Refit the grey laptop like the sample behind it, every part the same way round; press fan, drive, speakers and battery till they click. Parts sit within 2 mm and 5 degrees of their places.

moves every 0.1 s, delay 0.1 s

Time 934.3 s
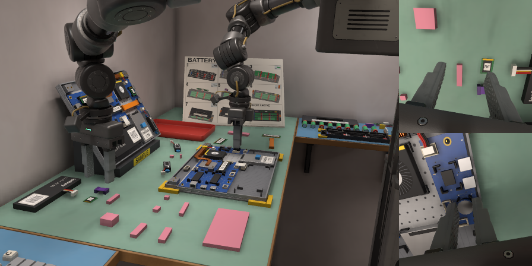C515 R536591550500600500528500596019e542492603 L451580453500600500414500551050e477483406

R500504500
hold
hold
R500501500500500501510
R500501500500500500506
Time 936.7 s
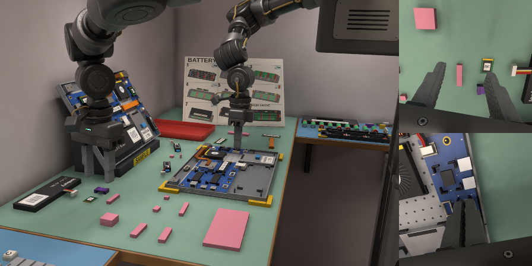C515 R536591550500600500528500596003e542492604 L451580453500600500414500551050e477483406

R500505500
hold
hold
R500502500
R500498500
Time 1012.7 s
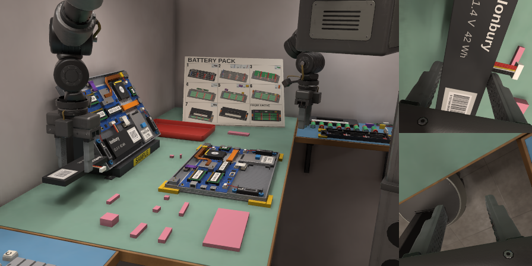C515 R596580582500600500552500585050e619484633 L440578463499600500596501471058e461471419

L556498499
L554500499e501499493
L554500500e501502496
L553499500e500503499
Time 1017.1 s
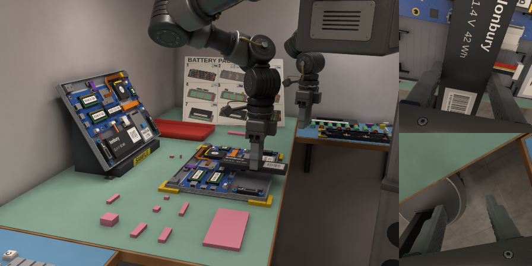C515 R596581582500600500552500585050e619484633 L543586497500600500512500599058e487496491

L500499500500442500500e502490507
L500499500500442500500
L501499500500443500500e501497503
L501499500500442500500
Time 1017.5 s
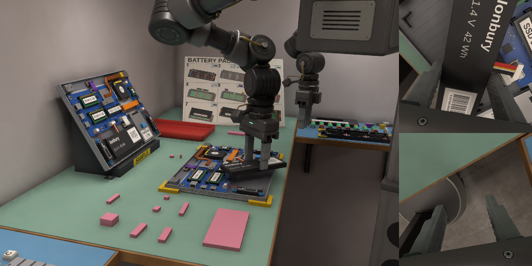C515 R596581582500600500552500585050e619484633 L544586497500600500438500578058e487494493

L500499499500442500500
L499499499500454500500
L500500500500475500500
L500500500500492500500
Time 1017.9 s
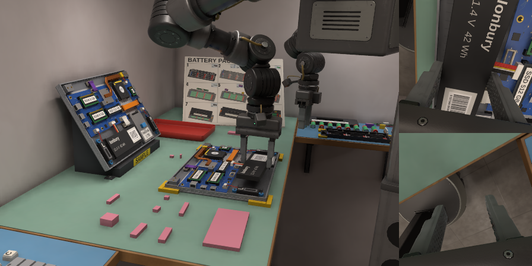C515 R596581582500600500552500585050e619484633 L543586497500600500404500529058e487496491

hold
L500499500
L500500500
L500507500500500501500
L501514499500499502500e507509502
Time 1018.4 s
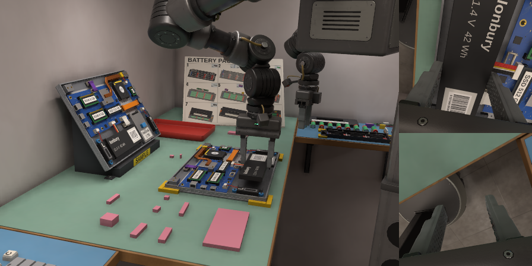C515 R596581582500600500552500585050e619484633 L543586497500600500404500528058e487497491

L501514499
L500510500501500502500
L500506500
L500504500
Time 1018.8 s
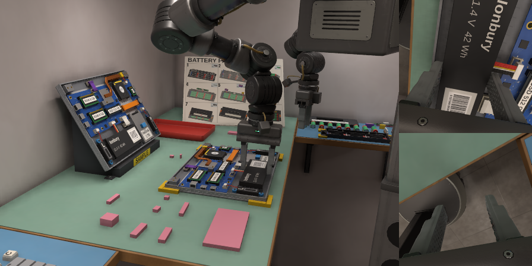C515 R596581582500600500552500585050e619484633 L544591497497600501404497527058e489500491

L500504500
L500502500
L500502500
hold
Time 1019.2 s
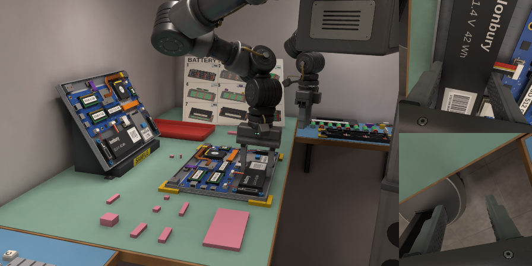C515 R596581582500600500552500585050e619484633 L544592497498600500404498527058e489500491

hold
L500502500500500501510
L500502500500500501505
hold
L500501500501500500500
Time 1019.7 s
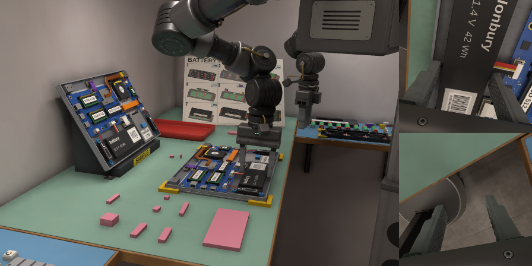C515 R596581582500600500552500585050e619484633 L544592497497600500404498527062e489500491

L500498500
L500492499
L500489500
hold
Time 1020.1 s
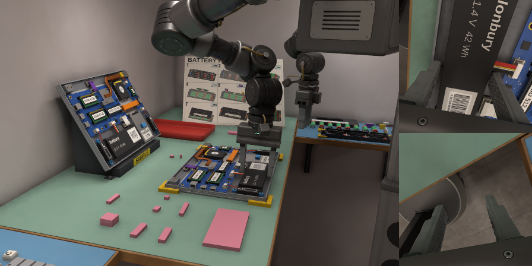C515 R596581582500600500552500585050e619484633 L544591496498600500404498527063e489499492

L500498500
hold
L500500500500500500478
L500500500
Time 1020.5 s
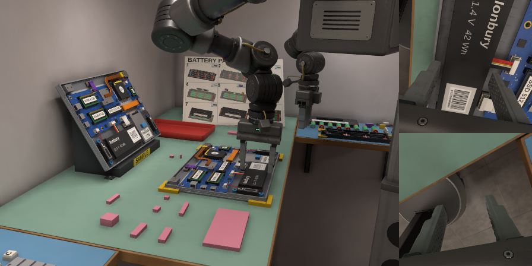C515 R596581582500600500552500585050e619484633 L544590496498600500404498527063e489498492

hold
hold
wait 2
L500501500
L500504500
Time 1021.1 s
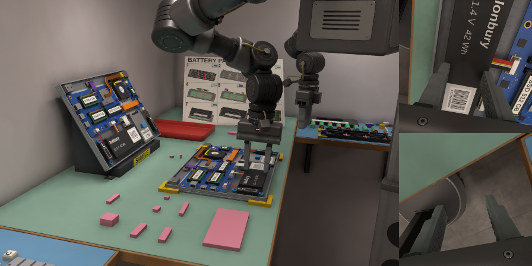C515 R596581582500600500552500585050e619484633 L544590497497600500404498527041e489498492

L500506500
L500508499
L500509499
L499513499
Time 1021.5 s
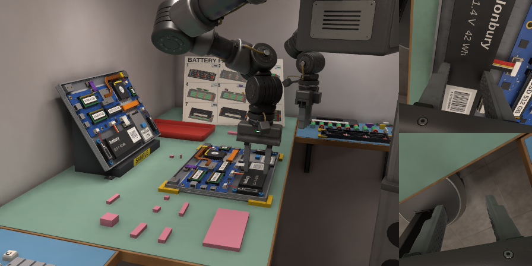C515 R596580582500600500552500585050e619484633 L544591497498600500404498527040e488500491

L500514500
hold
hold
L500507500
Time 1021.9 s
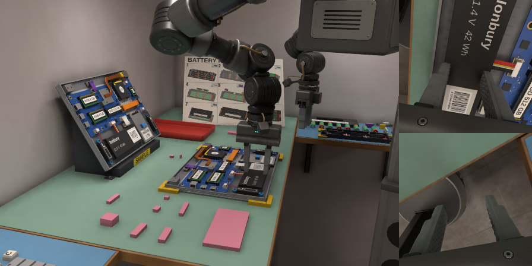C515 R596581581500600500552500585050e619484633 L544591497499600500404499527040e488500490

L500499500
L500490500
L498481501
L490475508
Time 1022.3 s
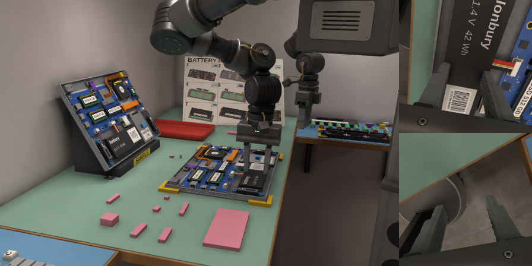C515 R596581582500600500552500585050e619484633 L544589497498600500404498527041e488497492

L480476517500500501540e485469500
L469480526e480468492
L461484533e477470486
L458487536500500499500e479474483
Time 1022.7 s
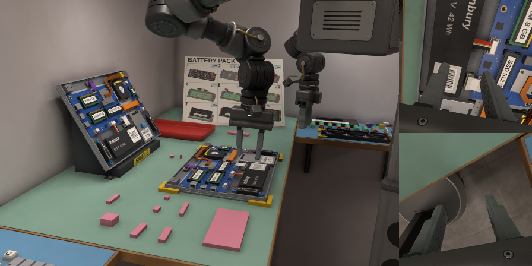C515 R596580582500600500552500585050e619484633 L535580504497600500404497527053e481485490

L458488536
L458487536500500499500
L458484536
L458482537
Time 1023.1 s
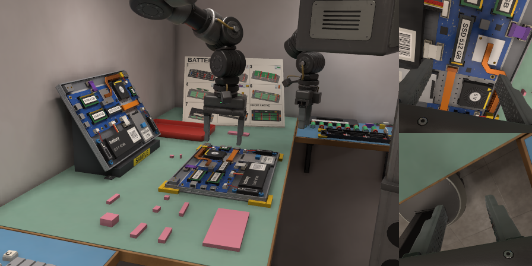C515 R596580582500600500552500585050e619484633 L518575518499600500404499527081e476477485

L458482536e497479500
L458481536e500479504
L458481536500500499500e503482508
L461483534e505485509
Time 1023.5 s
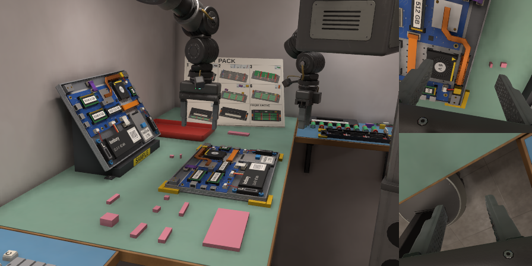C515 R596581582500600500552500585050e619484633 L501568532499600500404499527081e476469486

L465485530e507487512
L474489522
L483492515
L492497506
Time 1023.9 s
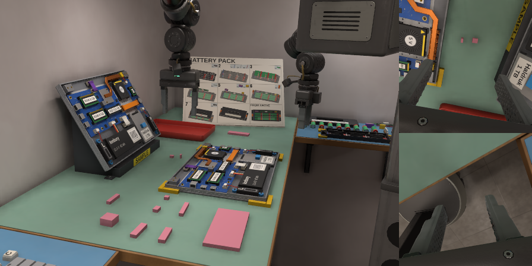C515 R596580582500600500552500585050e619484633 L488562543500600500404500527081e478465490

hold
hold
L500500500
hold
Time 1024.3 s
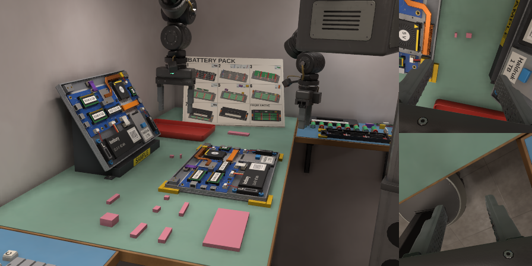C515 R596580582500600500552500585050e619484633 L487562543500600500404500527081e478465490

hold
hold
hold
hold
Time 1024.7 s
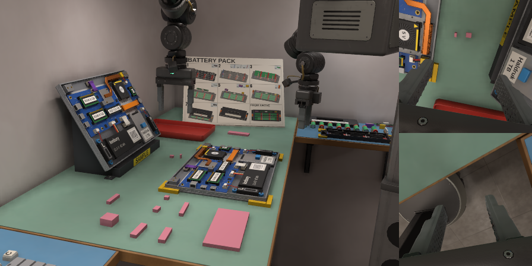C515 R596581582500600500552500585050e619484633 L487562544500600500404500527081e478465490

hold
hold
hold
hold
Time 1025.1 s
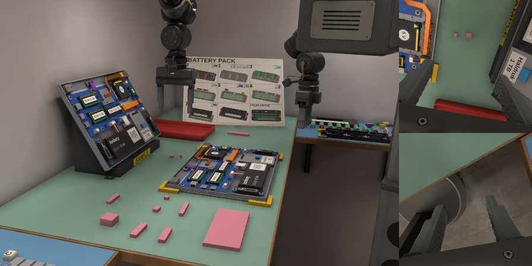C515 R596581582500600500552500585050e619484633 L487562544500600500404500527081e478465490

done
